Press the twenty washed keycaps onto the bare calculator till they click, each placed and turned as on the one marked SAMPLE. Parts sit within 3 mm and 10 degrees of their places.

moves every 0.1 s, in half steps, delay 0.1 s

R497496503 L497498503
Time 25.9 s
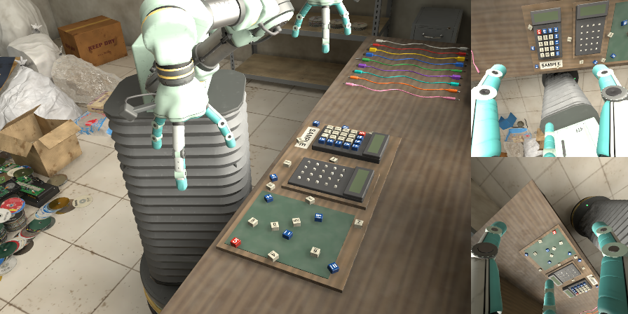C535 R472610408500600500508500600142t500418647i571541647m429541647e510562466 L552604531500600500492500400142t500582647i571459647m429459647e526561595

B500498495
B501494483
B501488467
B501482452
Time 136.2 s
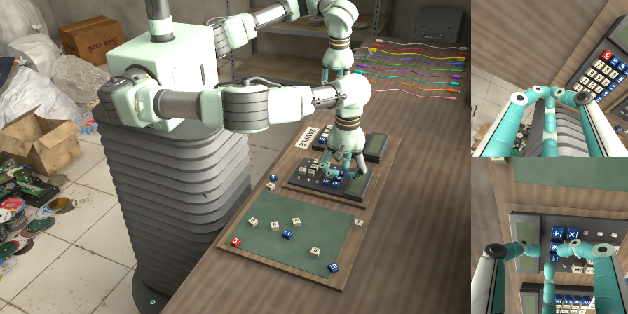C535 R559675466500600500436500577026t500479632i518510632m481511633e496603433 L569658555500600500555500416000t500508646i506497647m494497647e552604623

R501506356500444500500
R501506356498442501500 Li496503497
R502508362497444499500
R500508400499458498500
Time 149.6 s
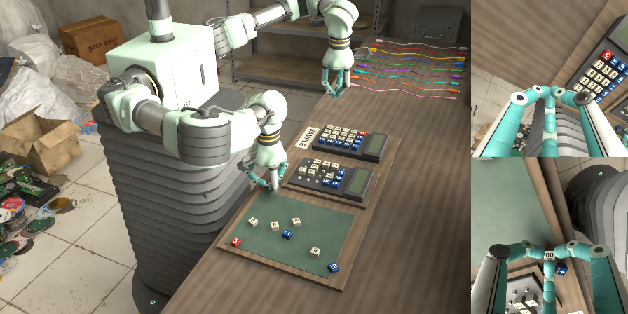C535 R510683473499600500480500598017t500484632i514508632m486508632e478605413 L569658555500600501555500416000t500509647i507498647m494497647e552604623

R508456507500478500500
R521446514500452500500
R535454522500422500500
R547468527500400500500
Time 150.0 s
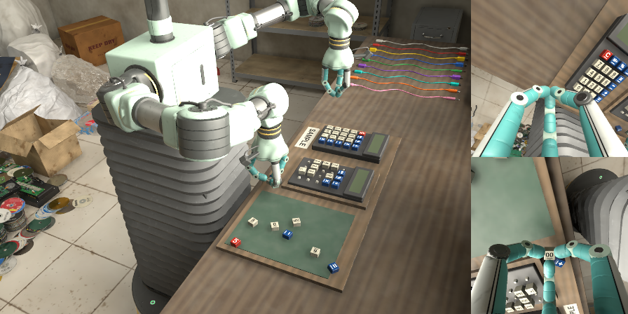C535 R513676474499600500460500592017t500484632i514508632m486508632e479599416 L569658555500600501555500416000t500509647i507498647m494497647e552604623

R553484530500386500500
R556492531502380499500
R556496531502378499500
R556498531502376499500
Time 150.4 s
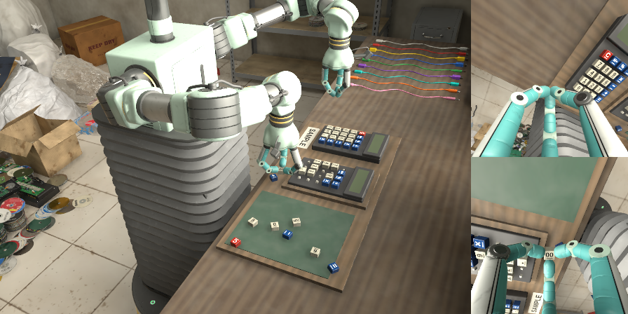C535 R522674479499600500413499549017t500484632i514508632m486508632e486595423 L569658555500600501555500416000t500509647i507498647m494497647e552604623

R554500532501376497500
R554500532499376498500
R556498531499376498500
R553494530500382500500
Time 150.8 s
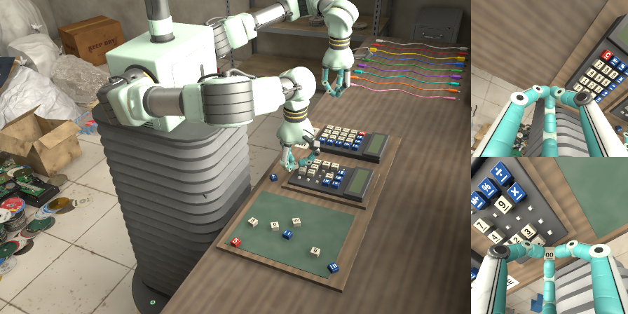C535 R531674484499600500400499491017t500484632i514508632m486508632e492593431 L569658555500600501555500416000t500509647i507498647m494497647e552604623

R538494523502414499500
R518496513
hold
Ri497496498
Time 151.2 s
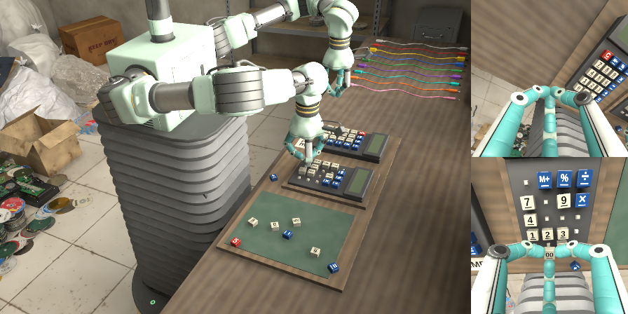C535 R537674488500600500414499448017t500484632i514508632m486508632e495593436 L569658555500600500555500416000t500509647i507498647m494497647e552604623

R497500499
hold
hold
hold
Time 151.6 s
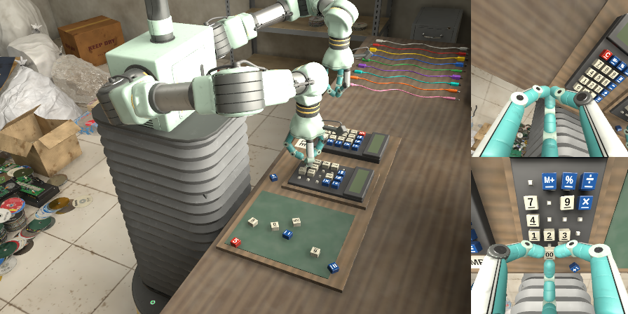C535 R537674488500600500415500447017t500483632i515508632m486508632e495593436 L569658555500600501555500416000t500509647i507498647m494497647e552604623

hold
R497504499
R499510498
R499516498t500504498m502497499
R499516498t500503498i498498498m501498499
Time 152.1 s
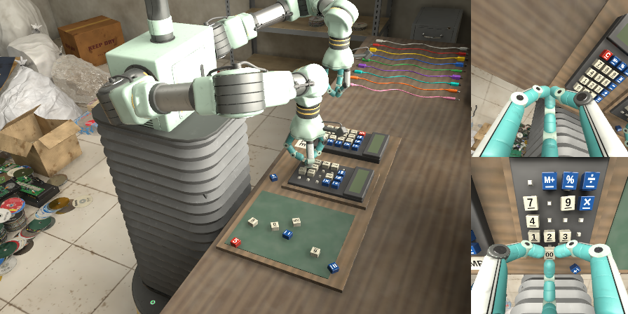C535 R537676488500600500415500447017t500484632i515507632m486508632e495594436 L569658555500600500555500416000t500509647i507498647m494497647e552604623

R497512499t500501500i499499500m501499500
Rt500499500i500501500m500501499
Rt500497500i502502500m498501499
Rt500496500i503503500m497502500
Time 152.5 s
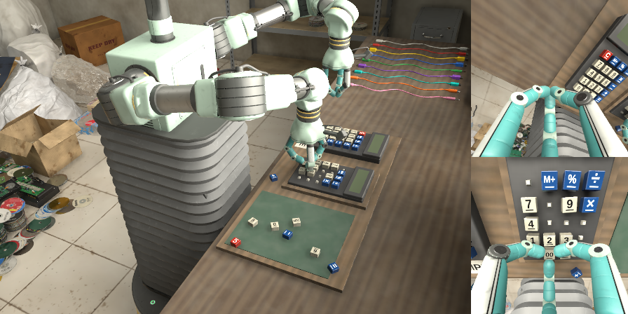C535 R537677487500600500415500448019t500482632i515508632m485508631e495595435 L569658555500600501555500416000t500509647i507498647m494497647e552604623

hold
R497498499m498502501
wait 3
R497486499m499500500
R493476499
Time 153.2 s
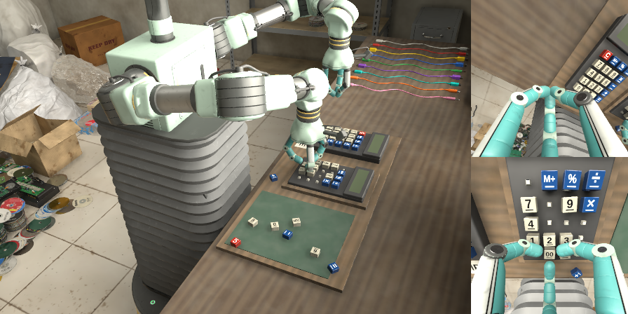C535 R537678487500600500415500448025t500480632i518510633m483510632e495595436 L569658555500600500555500416000t500509647i507498647m494497647e552604623

R475478496499506498500
R451490490500512500500
R424502482500520500500
R403508478500526500500e463496454
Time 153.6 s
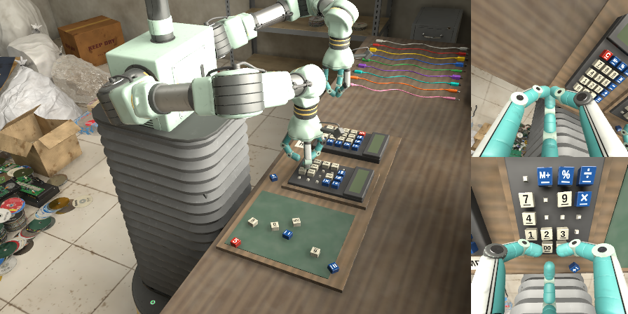C535 R533675487500600500413500451026t500479632i518510633m482510632e492593432 L569658555500600500555500416000t500509647i507498647m494497647e552604623

R391512475500530500500e459498450
R390514478500530500500
R419512485500522500500
hold
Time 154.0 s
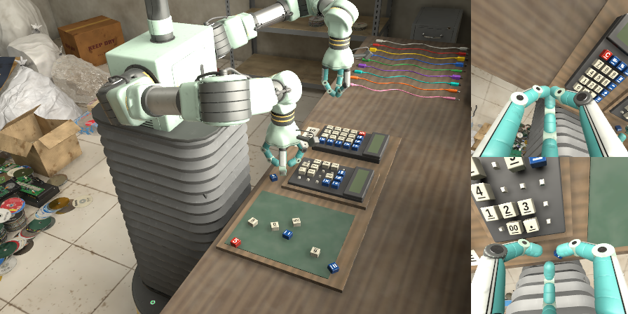C535 R517677483500600500406500465026t500479632i518510633m482510632e486593424 L569658555500600500555500416000t500509647i507498647m494497647e552604623

R482504496
hold
hold
hold
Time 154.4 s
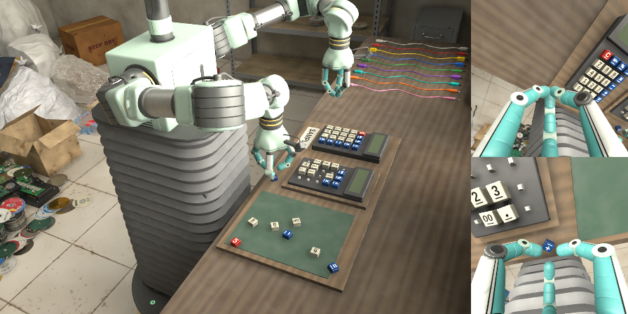C535 R513678482500600500405500468026t500479632i518510633m482510632e485593423 L569658555500600500555500416000t500509647i507498647m494497647e552604623

hold
R497508499
R497518499
R497526499
R497524499t500504500i496498500m503498500
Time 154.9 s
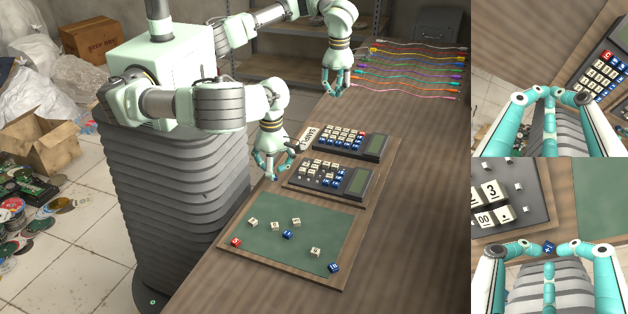C535 R513681482500600500405500468026t500479632i518510633m482510632e486595423 L569658555500600500555500416000t500509647i507498647m494497647e552604623

R498516501t500505500m504498500
Ri496498500m504498500
Rt500504500i496497500m504498500
R497498499t500503500i496497500m504498500
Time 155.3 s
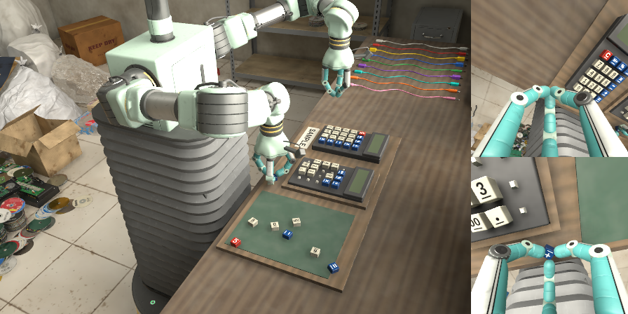C535 R513683482500600500405500468017t500484632i514508633m485508633e487597424 L569658555500600501555500416000t500509647i507498647m494497647e552604623

Rt500499500i498499499m502499499
Rt500501498i495498496m505498496
Rt500502498
R497498499i496499497m504498497
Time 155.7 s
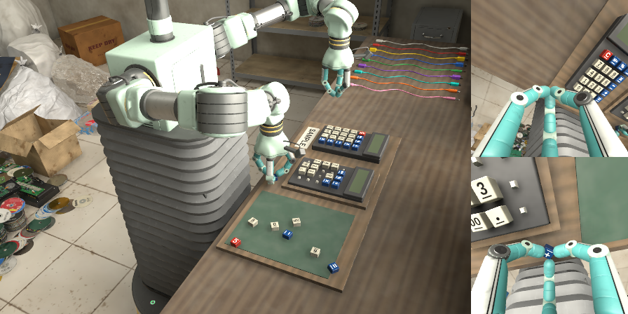C535 R513683482500600500405500468017t500483632i513508632m486509632e487597424 L569658555500600500555500416000t500509647i507498647m494497647e552604623

R497488499t500502499i498499499m502498499
R497474499500504500500
R505456497500522500500i498498498
R513446495500544500500m502498498
R522456490500570500500
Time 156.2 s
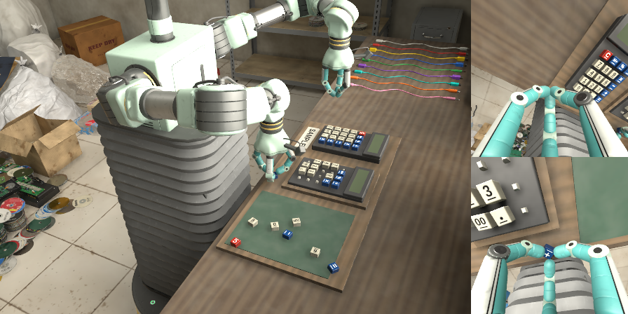C535 R514678482500600500403500478017t500483633i513508632m486508632e485594423 L569658555500600501555500416000t500509647i507498647m494497647e552604623

R528470489500590500500
R532486487500604500500
R534492486500610500500
R535494485500612500500t500503498
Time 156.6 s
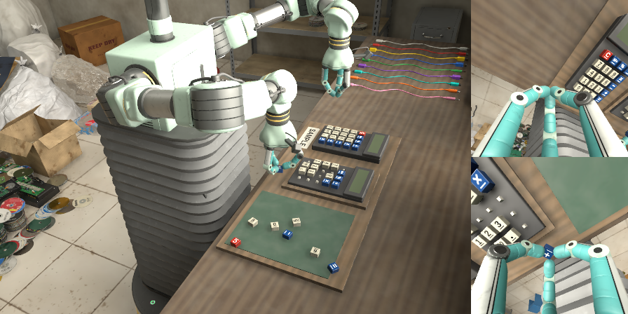C535 R519674481500600500403500523017t500483633i513508632m486508632e485595423 L569658555500600500555500416000t500509647i507498647m494497647e552604623

R535496485500612500500i497498498m503497498e504514498
R534496486499612498500t500504497i497497498
R534498486499610498500
R534498486499612498500
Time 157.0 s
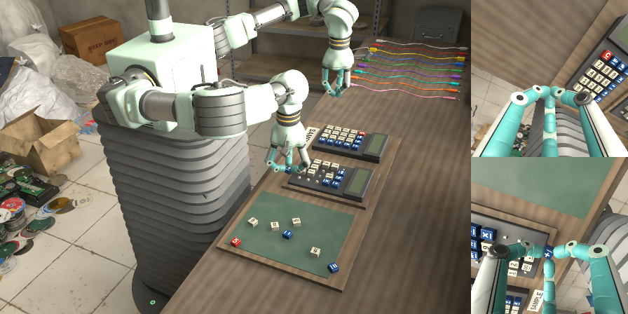C535 R525674478499600500435500576017t500483633i513508632m486508632e486597423 L569658555500600501555500416000t500509647i507498647m494497647e552604623

R536500487499612498500
R535500485500612500500
R535500485502612499500
R535496485500612500500
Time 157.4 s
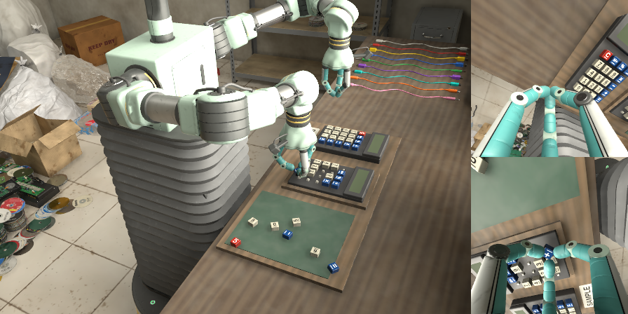C535 R531674476500600500491500600017t500483632i513508632m486508632e487600423 L569658555500600500555500416000t500509647i507498647m494497647e552604623

R532492487499606498500
R523494492499576498500
R511498496
R504500498500516500500t500503498i498498499m502497499
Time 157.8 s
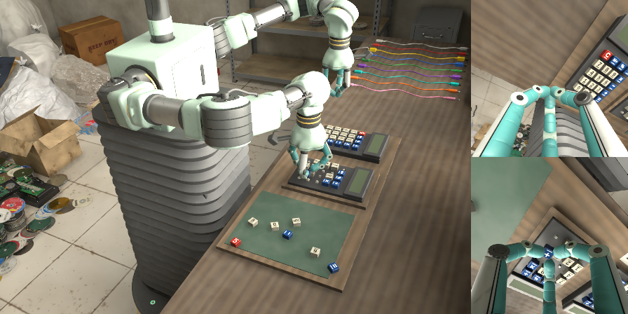C535 R536674474500600500543500590017t500483632i513508632m486508632e488603424 L569658555500600501555500416000t500509647i507498647m494497647e552604623

Ri499498500m501497499
R497498499
Ri499498499
hold
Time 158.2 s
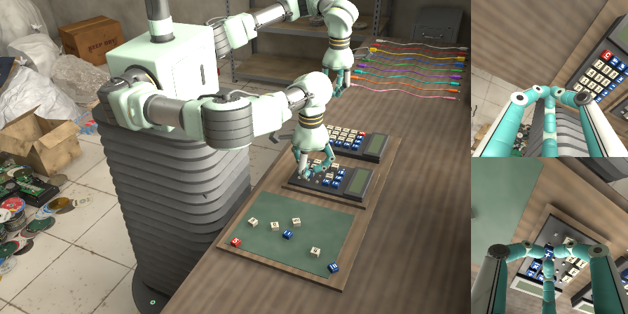C535 R537674474500600500547500588017t500484632i514507633m485507632e489603424 L569658555500600501555500416000t500509647i507498647m494497647e552604623

hold
R496504500502500499500
R494512501
R494518501
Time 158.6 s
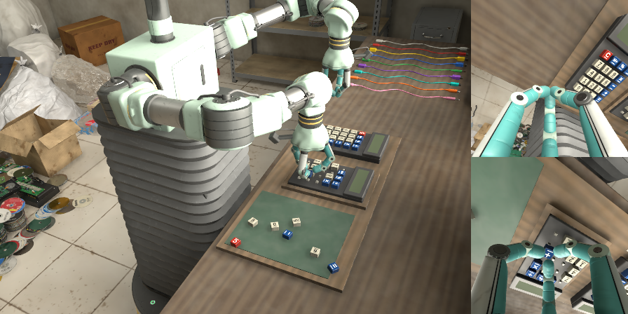C535 R536675474500600500547500588017t500484632i514507633m485507632e489604424 L569658555500600500555500416000t500509647i507498647m494497647e552604623

R496518500t500502499m502499499
Rt500501500i499500500m501500500
Rt500499500i501500500m499500500
Rt500497500i502501500m498501500
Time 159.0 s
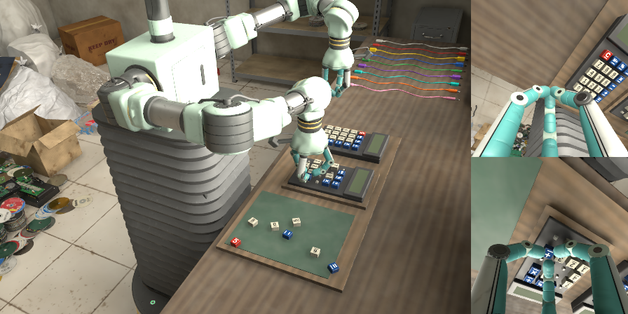C535 R536677474500600500547500588017t500484632i514508633m485507633e489606424 L569658555500600501555500416000t500509647i507498647m494497647e552604623

Rt500496500i504502500m496502500
Ri504503500
Rm498502500
Rm500502500
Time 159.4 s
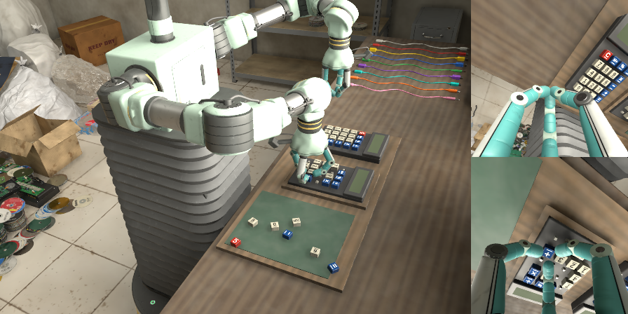C535 R536677474500600500547500588025t500480632i518510633m481509633e489606424 L569658555500600501555500416000t500509647i507498647m494497647e552604623

hold
Rt500499501
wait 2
R497486499499500498500
R495478496499498498500
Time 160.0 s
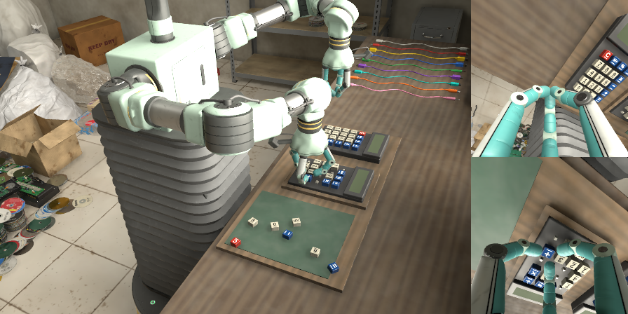C535 R536677474500600500547500588027t500479633i519510633m482510633e489605424 L569658555500600501555500416000t500509647i507498647m494497647e552604623

R489478476499490498500
R480488452500478500500
R469498419500466500500
R462504393500454500500
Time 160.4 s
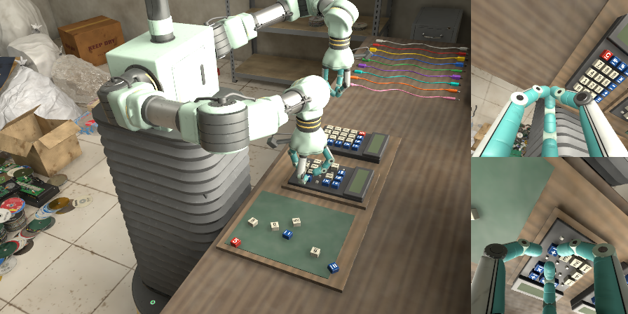C535 R534675468500600500538500592027t500479633i519510633m482510633e484603420 L569658555500600500555500416000t500509647i507498647m494497647e552604623

R457506380500448500500
R455506376500446500500
R454506375500446500500
R456508383500448500500
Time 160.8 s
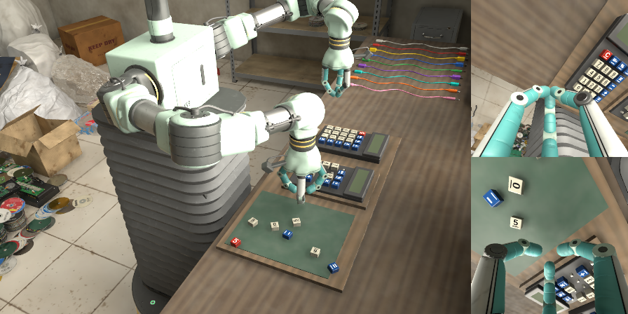C535 R528676449501600500510500600027t500479633i519510633m482510633e471602409 L569658555500600501555500416000t500509647i507498647m494497647e552604623

R466508414498462501500
R480508452
hold
hold
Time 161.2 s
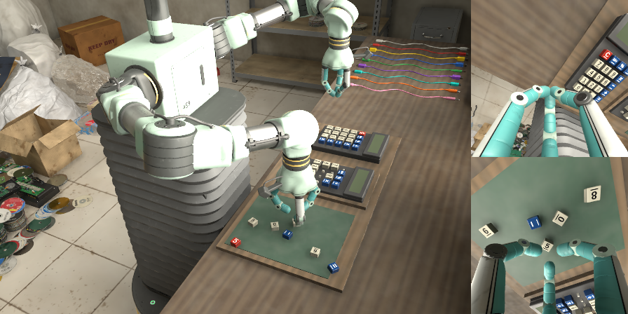C535 R524678438500600500493500600027t500479633i519510633m482510633e464603404 L569658555500600501555500416000t500509647i507498647m494497647e552604623

hold
hold
hold
R498508501502498499500
R497518499502496499500
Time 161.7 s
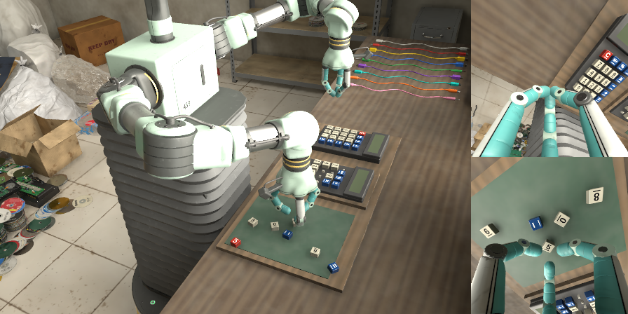C535 R524678438500600500493500600027t500479633i519510633m482510633e464603404 L569658555500600501555500416000t500509647i507498647m494497647e552604623

R497526499
R497524499t500505500i496498500m504498500
Ri495498500
R498506501t500505500i495497500m504497500
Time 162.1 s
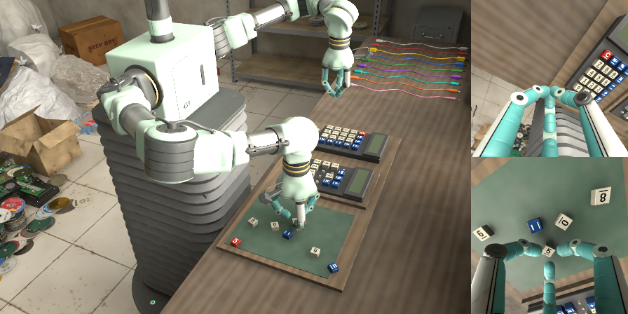C535 R524682438500600501492499600021t500482633i516509633m484509633e464605404 L569658555500600501555500416000t500509647i507498647m494497647e552604623

Rt500504500i495497500m504497500
Rt500504500i495497500m504497500
Rt500500499i497499498m503499498
Rt500502497i494497495m506498495
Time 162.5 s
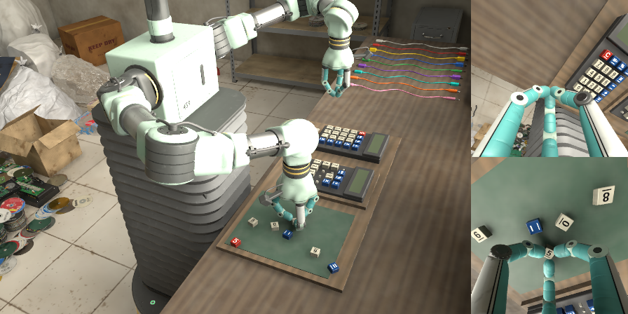C535 R524682438500600500492500600016t500485634i514508634m485508634e464605404 L569658555500600500555500416000t500509647i507498647m494497647e552604623

hold
R497498499i495498496m506498496
R497488499
R498474501500496500500i496498497m505497497e503480505
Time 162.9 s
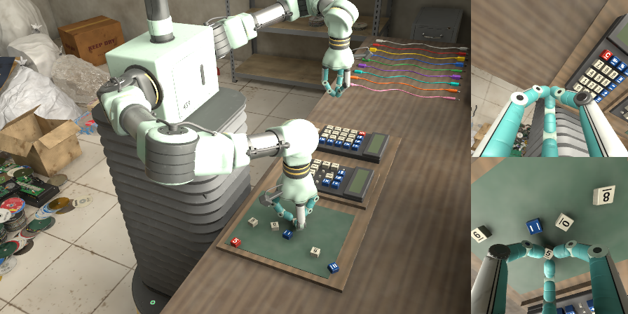C535 R524682438500600500491500600017t500483632i514508633m486509633e464605404 L569658555500600501555500416000t500509647i507498647m494497647e552604623

R505456513499478498500
R514446529499452498500
R521454548500424500500
R528468560498402501500
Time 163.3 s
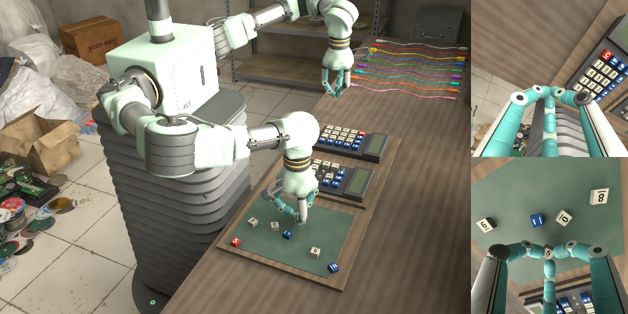C535 R525676440501600500477500597017t500483632i514508633m486509633e466600406 L569658555500600501555500416000t500509647i507498647m494497647e552604623

R532482567498388501500
R536488569500382500500
R537492571500380500500
R535494572502380499500m504496497
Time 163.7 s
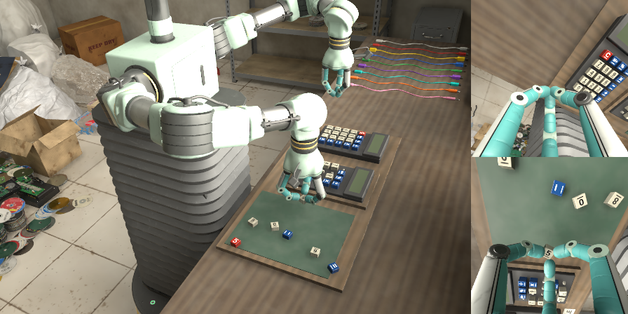C535 R531673451500600500425500566017t500483632i514508633m486509633e475596413 L569658555500600501555500416000t500509647i507498647m494497647e552604623

R535494572501380497500
R534496570501380497500
R535498572499378498500
R535502572499378498500
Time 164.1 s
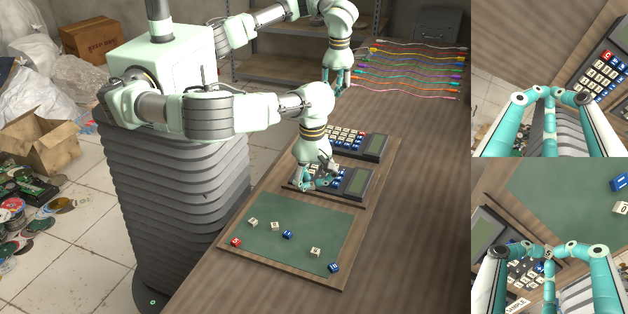C535 R537673462500600500400500505017t500483632i514508632m486508633e484595422 L569658555500600501555500416000t500509647i507498647m494497647e552604623

R535504572499378498500
R536504569500380500500
R534500570500380500500
R534496566500386500500
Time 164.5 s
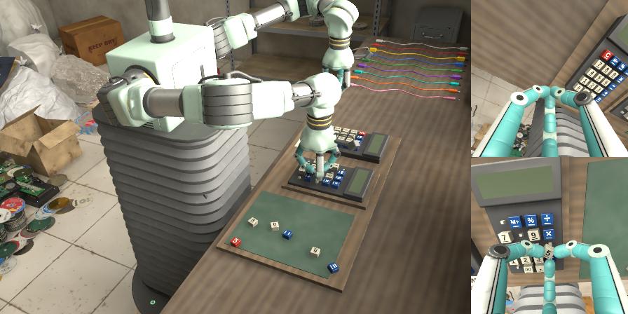C535 R544674475500600500424500435017t500483633i514508632m486508633e492595431 L569658555500600501555500416000t500509647i507498647m494497647e552604623

R521496548500416500500
R512498526
Ri496498498m504495496
hold
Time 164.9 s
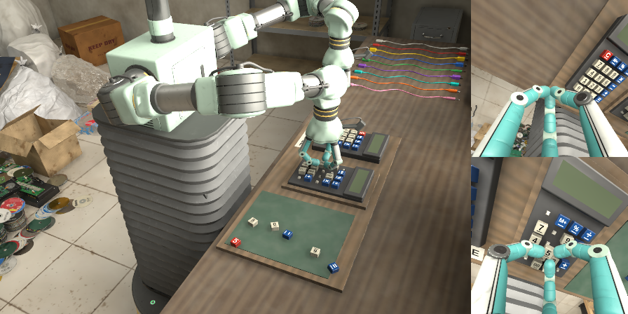C535 R547674482500600500452500412017t500483633i514508632m486508632e496594437 L569658555500600500555500416000t500509647i507498647m494497647e552604623

hold
Rt500503498i497499498m504496497
Rt500502499i498499499m503496498
Rt500503499
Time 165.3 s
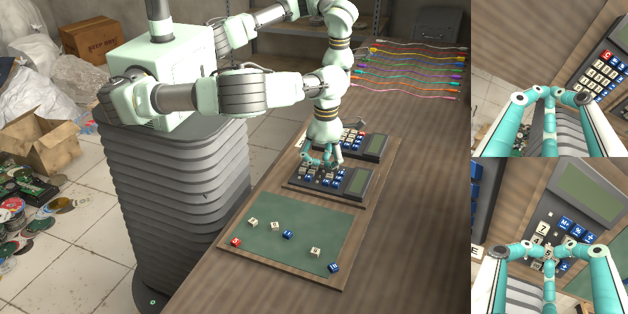C535 R547674482500600500453500412017t500483633i513507632m486508632e496594437 L569658555500600501555500416000t500509647i507498647m494497647e552604623

Li494503497
hold
hold
R497504499500498500500
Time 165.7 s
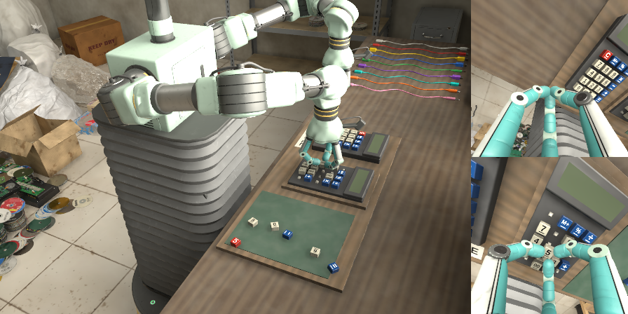C535 R547674482500600500453500412017t500483633i514508633m485507632e496595437 L569658555500600500555500416000t500509647i507497647m494497647e552604623

R497512499500496500500
R496518497
R496518497t500502499i498499499m503499499
R496512497t500501500i499500500m501500500
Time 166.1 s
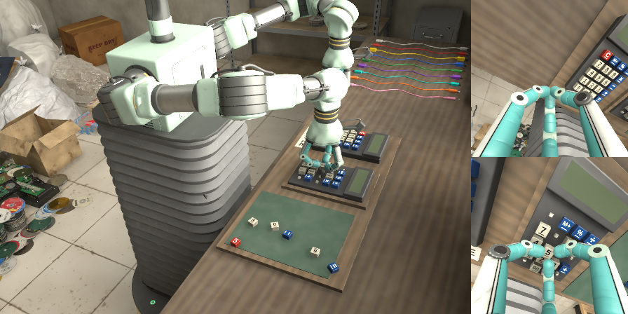C535 R547676481500600500454500411017t500483633i514508633m485507632e496596437 L569658555500600500555500416000t500509647i507497647m494497647e552604623

Rt500499500i501500500m499500500
R497500499t500497500i502501500m498501500
Rt500496500i503502500m496502500
Rt500496500i504503500m497503500
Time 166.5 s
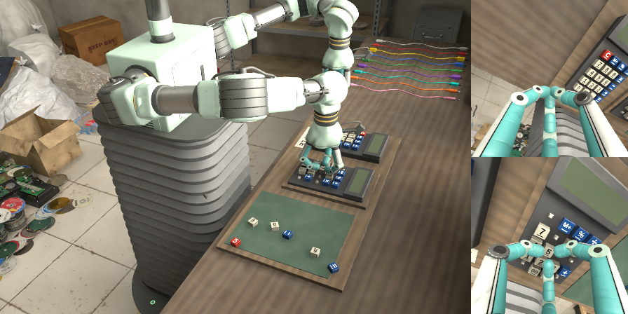C535 R547677481500600500454500411022t500480633i516509633m483508633e497597437 L569658555500600501555500416000t500509647i507497647m494497647e552604623

Lt500496498
Rm499502500 Li495503497
Rt500500499
Lm504503497
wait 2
R497486499
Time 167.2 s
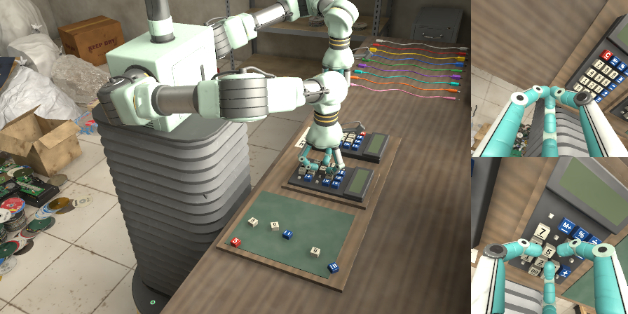C535 R547677481500600500454500411027t500479632i518511633m482510633e497597437 L569658555500600500555500416000t500509646i507497647m493497647e552604623

R495476496
R485478476
R471486452500504500500
R455498422500506500500
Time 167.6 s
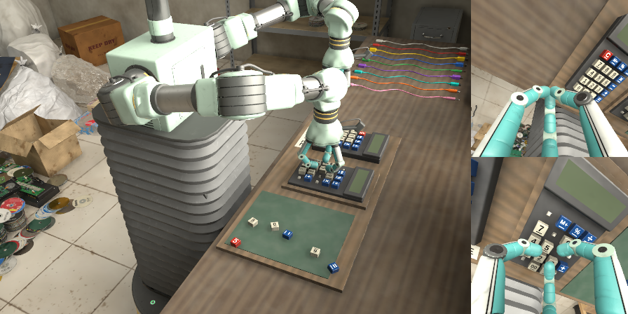C535 R545675477500600500453500412027t500479632i518511633m482510633e494595434 L569658555500600500555500416000t500509646i507497647m493497647e552604623

R443502399500510500500
R435502385500510500500
R432500380502512499500
R432500380500512500500
